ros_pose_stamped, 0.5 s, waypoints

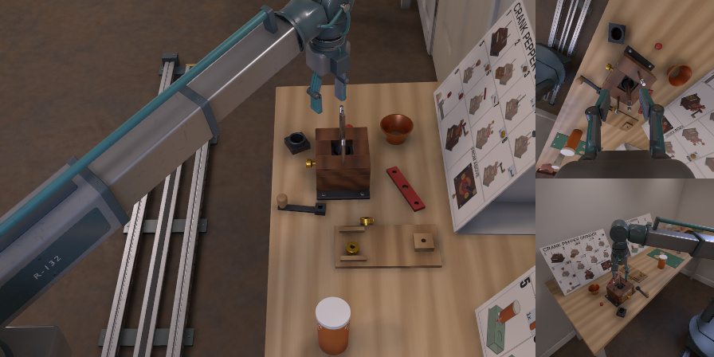R 620 -579 187, 0 0 -100, 60 -80 0, 47. Camera -441 -549 1096, 68 7 -73, 3 -100 -7
pose: {position: {x: 0.6196, y: -0.5791, z: 0.1871}, orientation: {x: 0.950, y: 0.313, z: -0.002, w: 0.000}}
gripper: {position: 0.0473}

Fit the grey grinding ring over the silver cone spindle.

pose: {position: {x: 0.6806, y: -0.5101, z: 0.0740}, orientation: {x: 0.937, y: 0.349, z: 0.000, w: 0.003}}
gripper: {position: 0.0553}
